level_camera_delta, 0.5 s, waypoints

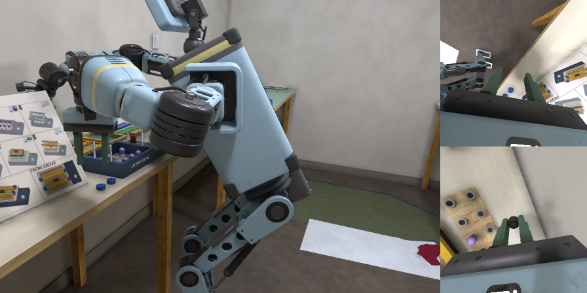R -671 349 1259, -46 88 -6, -79 -38 47, 20. L -286 299 809, -1 100 1, -100 -1 -7, 47. Base. Camera 1250, 2 29 96, 100 -6 0

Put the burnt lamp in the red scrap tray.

R500500499500500501494 L500500499500500500500 B551578550
